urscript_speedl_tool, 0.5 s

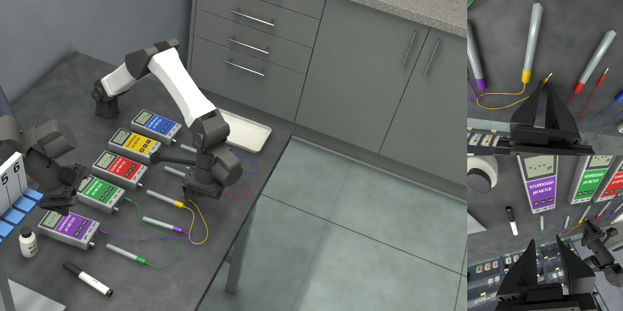R -243 1070 870, 54 84 6, 20 -20 96, 40. L 25 1197 1041, 2 100 2, 34 -2 94, 15. Camera 1215, 9 71 70, 99 -12 0

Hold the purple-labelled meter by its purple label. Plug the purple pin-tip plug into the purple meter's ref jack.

speedl(in_tool([0.000, 0.000, 0.000, 0.00, 0.00, 0.00]), a=5) # right
rq_move(119) # right
speedl(in_tool([0.041, 0.128, -0.150, 0.04, -0.07, 0.00]), a=5) # left
rq_move(120) # left
